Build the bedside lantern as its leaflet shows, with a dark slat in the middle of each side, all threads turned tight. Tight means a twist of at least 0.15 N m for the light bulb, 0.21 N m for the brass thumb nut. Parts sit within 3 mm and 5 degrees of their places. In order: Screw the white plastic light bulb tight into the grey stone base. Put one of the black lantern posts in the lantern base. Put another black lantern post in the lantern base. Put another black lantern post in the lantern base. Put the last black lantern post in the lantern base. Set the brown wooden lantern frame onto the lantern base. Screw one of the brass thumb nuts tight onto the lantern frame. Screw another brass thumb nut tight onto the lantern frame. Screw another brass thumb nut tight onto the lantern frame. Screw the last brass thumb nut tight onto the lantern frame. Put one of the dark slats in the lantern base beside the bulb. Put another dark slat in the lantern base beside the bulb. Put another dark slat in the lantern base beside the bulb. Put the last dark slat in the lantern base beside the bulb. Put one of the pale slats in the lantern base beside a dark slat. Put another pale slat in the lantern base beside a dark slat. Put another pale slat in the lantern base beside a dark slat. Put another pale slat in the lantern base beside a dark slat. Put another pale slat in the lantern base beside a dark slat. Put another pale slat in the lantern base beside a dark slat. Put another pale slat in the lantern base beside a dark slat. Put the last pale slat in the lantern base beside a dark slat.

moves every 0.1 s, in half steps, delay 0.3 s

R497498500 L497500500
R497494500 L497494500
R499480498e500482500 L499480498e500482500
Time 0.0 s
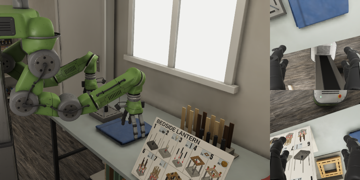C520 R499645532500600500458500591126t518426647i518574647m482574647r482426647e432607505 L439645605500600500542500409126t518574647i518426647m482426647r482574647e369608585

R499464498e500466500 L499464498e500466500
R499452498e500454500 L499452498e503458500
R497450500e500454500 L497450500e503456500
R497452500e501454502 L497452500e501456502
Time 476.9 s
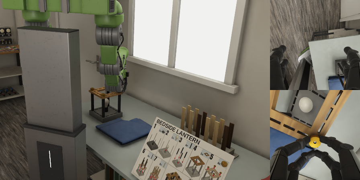C520 R478651681500600500538500592018t519483645i518517646m482504646r482495645e472615609 L348618711501600500585500553126t518574647i518426647m482426647r482574647e364582640

Ri495462477
R509498495t500513495i497479491m500480489r500519490
R503498497t500501500i500499500m500499500r500501500
Rt500499500i500501500m500501500r500499500
R502498496t500499500i500501500m500501500r500499500
R503492497500502500500t500501499i500499499m500499499r500501499
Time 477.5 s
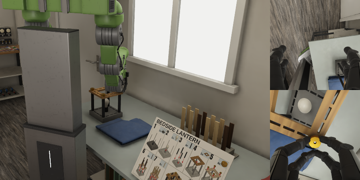C520 R478651681500600500541500591018t518483645i518517646m482504646r482494645e472615608 L348618710501600500585500553126t518574647i518426647m482426647r482574647e364582640

R502482499t500500499i500499499m500500499r500501499
R500468497t500496499i500503499m500505499r500496499
R500456497t500492500i500505500m500512500r500488500
R500452494t500497501i500501500r500490501
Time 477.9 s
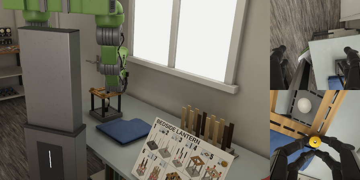C520 R479650681500600500542500591024t518481646i518520647m482506646r482492646e472615609 L349617710501600500585500552126t518574647i518426647m482426647r482574647e364582640

R500454494t500502501i500497500
R500466497t500505501r500497501
R502484499t500504500m500502500
Rt500503500
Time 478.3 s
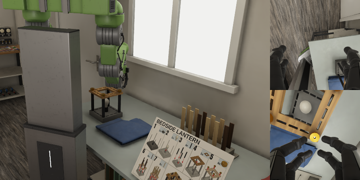C520 R478642681500600500542500591031t518476646i518522646m482516646r482483646e472606609 L348617710501600500585500553126t518574647i518426647m482426647r482574647e364582640

hold
R502498499
B497496500
B489486500
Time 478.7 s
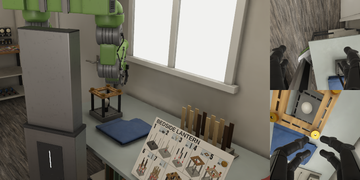C520 R478639681500600500542500591023t518481646i518519646m482519646r482481647e472604609 L348617710501600500585500553126t518574647i518426647m482426647r482574647e364582640

B480474500
B473466500
B472464500
B475468500
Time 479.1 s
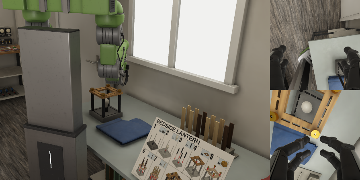C520 R479639680500600499542501591022t518481646i518519646m482519646r482481647e473604607 L349618709501600499585500553126t518574647i518426647m482426647r482574647e366582637

B483478500
hold
hold
hold
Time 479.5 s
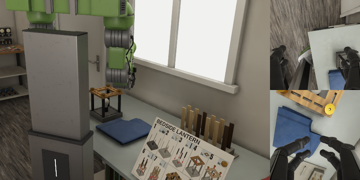C520 R492638661499600501542500591022t518481646i518519646m482519646r482481647e484604591 L362616691500600500585500552126t518574647i518426647m482426647r482574647e377582622

hold
hold
hold
hold
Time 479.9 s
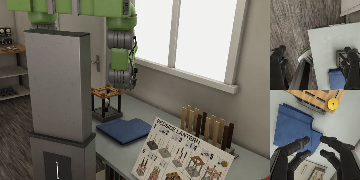C520 R491639663500600499542501591022t518481646i518519646m482519646r482481647e485604590 L361619692501600499585500553126t518574647i518426647m482426647r482574647e378582621

hold
hold
hold
R517500496499502498500 L497502503
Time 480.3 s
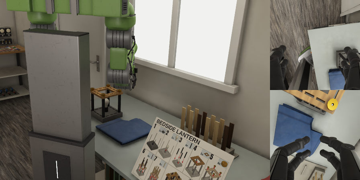C520 R493638660500600500542500591022t518481646i518519646m482519646r482481647e485604589 L363617690500600500585500553126t518574647i518426647m482426647r482574647e378582620

R546500479500506497500
R575500465499508496500
R598500458498510494500
R610504456496512493500 L503496495
